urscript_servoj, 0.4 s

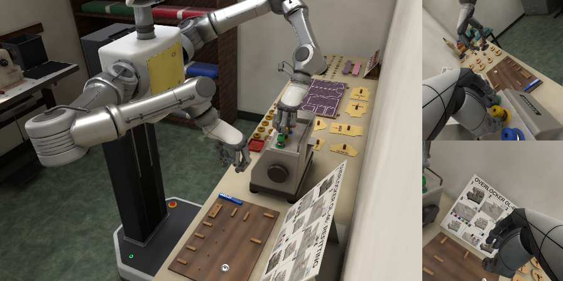R joints 64 88 -50 130 -109 74 -118, 494 -277 292, 0 0 -100, 100 1 0, 26, tips 15 30 134, 26 72 136, 6 71 135, -11 43 71. L joints 109 49 -118 95 -21 37 106, 567 6 273, 0 0 -100, 10 99 0, 27, tips 15 -29 134, 26 -72 136, 7 -73 135, -11 -45 69. Torso joints 710. Base. Camera 805 -996 894, -38 74 -55, 90 44 -4
servoj([1.1177, 1.5416, -0.8665, 2.2755, -1.9057, 1.2849, -2.0547]) # right
rq_move(192) # right
set_thumb([0.015, 0.030, 0.134]) # right
set_index([0.026, 0.072, 0.136]) # right
set_middle([0.006, 0.071, 0.135]) # right
set_ring([-0.011, 0.043, 0.071]) # right
servoj([1.8949, 0.8511, -2.0537, 1.6648, -0.3685, 0.6382, 1.8551]) # left
rq_move(189) # left
set_thumb([0.015, -0.029, 0.134]) # left
set_index([0.026, -0.072, 0.136]) # left
set_middle([0.007, -0.073, 0.135]) # left
set_ring([-0.011, -0.045, 0.069]) # left
set_torso([0.710])
set_base([0.000, 0.000, 0.0000])

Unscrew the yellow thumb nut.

servoj([1.1172, 1.5430, -0.8661, 2.2778, -1.9057, 1.2843, -2.0535]) # right
set_index([0.026, 0.071, 0.135]) # right
servoj([1.8199, 0.6402, -1.9415, 1.2805, -0.3988, 1.3386, 1.1712]) # left
rq_move(191) # left
set_thumb([0.015, -0.030, 0.134]) # left
set_middle([0.007, -0.071, 0.135]) # left
set_ring([-0.011, -0.043, 0.072]) # left
set_base([0.000, 0.000, 0.0001])
